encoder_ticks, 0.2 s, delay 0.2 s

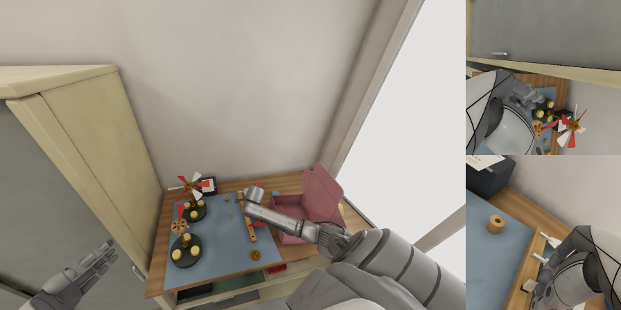R joints 9 40 -27 91 7 -61 63, 594 -449 861, 0 0 -100, 88 -47 0, 0, tips 18 43 122, 20 59 124, 7 47 72, -11 44 64. L joints 5 30 0 144 -135 79 -37, 466 113 1212, 54 -84 -1, -45 -30 84, 104, tips 9 10 133, 25 -112 135, 6 -113 135, -11 -113 131. Torso joints 908. Base. Camera 129 -49 1626, 69 -45 -56, -55 -84 0
2151,2508,1741,3081,2133,1355,2761,0,18,43,122,20,59,124,7,47,72,-11,44,64,2100,2387,2047,3691,510,2949,1628,104,9,10,133,25,-112,135,6,-113,135,-11,-113,131,908,0,0,2048

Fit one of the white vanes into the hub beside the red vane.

2163,2524,1728,3216,2159,1249,2752,0,19,51,119,21,51,120,7,48,68,-11,45,62,2100,2387,2047,3691,510,2950,1629,104,9,10,133,25,-112,135,6,-113,135,-11,-113,131,908,0,0,2048
